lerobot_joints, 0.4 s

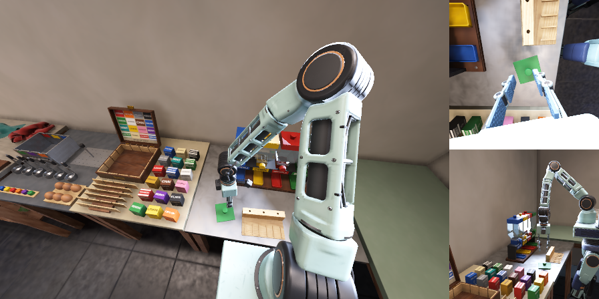R joints 5 43 43 135 110 -32 -10, 310 176 140, 1 -3 -100, -96 -27 0, 46. Torso joints 435. Base. Camera -2 147 831, 67 10 -74, 15 -99 0
{"j1.pos": 5.4, "j2.pos": 42.6, "j3.pos": 43.0, "j4.pos": 134.6, "j5.pos": 110.4, "j6.pos": -31.5, "j7.pos": -9.8, "grip.pos": 34, "t1.pos": 435.3, "forward.pos": 0.0, "left.pos": 0.0, "turn_left.pos": 0.0}

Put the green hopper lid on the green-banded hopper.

{"j1.pos": -4.0, "j2.pos": 50.0, "j3.pos": 33.7, "j4.pos": 133.5, "j5.pos": 93.5, "j6.pos": -25.1, "j7.pos": 6.4, "grip.pos": 34, "t1.pos": 435.4, "forward.pos": 0.0, "left.pos": 0.0, "turn_left.pos": 0.0}
